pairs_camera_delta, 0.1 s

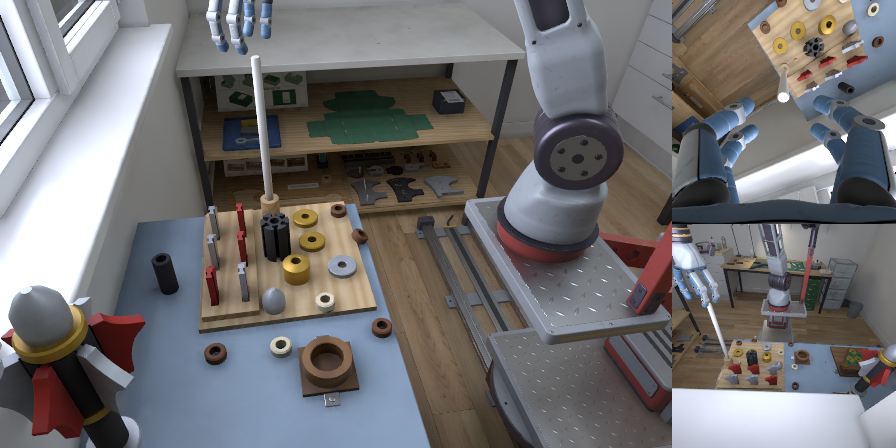R -159 -328 843, 0 77 63, -37 59 -72, 66, tips 18 -41 147, 18 41 147, -18 41 147, -18 -41 147. Base. Camera 686, 1 -78 -63

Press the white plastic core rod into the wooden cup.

position x=-1 y=+7 z=+6 grip=-5 thumb thumb_x=+0 thumb_y=+4 thumb_z=+0 index index_x=+0 index_y=-4 index_z=+0 middle middle_x=+0 middle_y=-4 middle_z=+0 ring ring_x=+0 ring_y=+4 ring_z=+0 | base forward=+0 left=+0 turn_left=+0.0
